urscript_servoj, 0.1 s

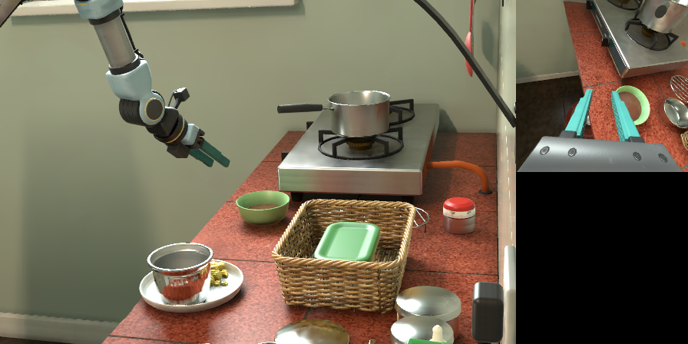R joints 53 39 9 124 160 30 -9, 619 -517 127, 66 -34 -67, -35 -93 12, 36. Torso joints 731. Camera -880 -1079 627, 91 28 -32, 28 -96 -7
servoj([0.9315, 0.6876, 0.1607, 2.1656, 2.7871, 0.5311, -0.1595])
rq_move(141)
set_torso([0.731])

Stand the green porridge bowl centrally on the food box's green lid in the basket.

servoj([0.6430, 0.7215, -0.1435, 2.1384, 2.8705, 0.5632, -0.0103])
